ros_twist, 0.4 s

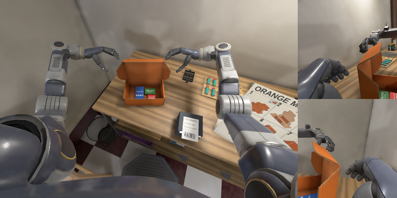R 625 -37 195, -30 64 -71, 46 75 48, 75, tips 15 2 124, 21 92 126, 4 92 126, -13 92 121, -28 94 108. L 572 296 199, -10 -69 -71, -67 58 -47, 75, tips 15 -2 124, 21 -91 126, 4 -92 125, -13 -92 122, -27 -91 108. Base. Head 9 57. Camera 105 13 629, 53 9 -84, 16 -99 0

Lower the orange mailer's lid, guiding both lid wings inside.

right_twist: {linear: {x: -0.015, y: 0.058, z: -0.002}, angular: {x: 0.00, y: 0.00, z: 0.00}}
right_gripper: {position: 0.076}
right_thumb: {thumb_x: 0.000, thumb_y: 0.000, thumb_z: 0.000}
right_index: {index_x: 0.000, index_y: 0.000, index_z: 0.000}
right_middle: {middle_x: 0.000, middle_y: 0.000, middle_z: 0.000}
right_ring: {ring_x: 0.000, ring_y: 0.000, ring_z: 0.000}
right_little: {little_x: 0.000, little_y: 0.000, little_z: 0.000}
left_twist: {linear: {x: 0.015, y: -0.116, z: -0.007}, angular: {x: -0.03, y: -0.01, z: -0.03}}
left_gripper: {position: 0.075}
left_thumb: {thumb_x: 0.000, thumb_y: 0.000, thumb_z: 0.000}
left_index: {index_x: 0.000, index_y: 0.000, index_z: 0.000}
left_middle: {middle_x: 0.000, middle_y: 0.000, middle_z: 0.000}
left_ring: {ring_x: 0.000, ring_y: 0.000, ring_z: 0.000}
left_little: {little_x: 0.000, little_y: 0.000, little_z: 0.000}
cmd_vel: {linear: {x: 0.000, y: 0.000}, angular: {z: 0.000}}
head: {pan: 0.00, tilt: 0.00}
